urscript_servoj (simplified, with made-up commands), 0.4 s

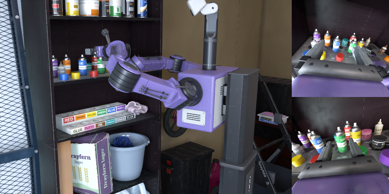R joints 102 10 92 94 -28 118 48, 617 25 1224, 98 -19 0, -19 -98 0, 53. L joints 143 67 63 123 41 37 57, 571 172 1292, 91 -40 -7, -40 -91 0, 94. Torso joints 728. Base. Camera -499 1412 1422, 52 -83 -22, -85 -53 0
right: servoj([1.7761, 0.1721, 1.5999, 1.6457, -0.4864, 2.0531, 0.8357])
right: rq_move(111)
left: servoj([2.4962, 1.1734, 1.0948, 2.1488, 0.7126, 0.6449, 0.9960])
left: rq_move(0)
set_torso([0.728])
set_base([0.000, 0.000, 0.0000])

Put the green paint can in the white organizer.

right: servoj([1.7000, 0.1532, 1.6424, 1.4727, -0.4528, 1.8361, 0.8922])
left: servoj([2.4962, 1.1726, 1.0954, 2.1491, 0.7120, 0.6457, 0.9971])
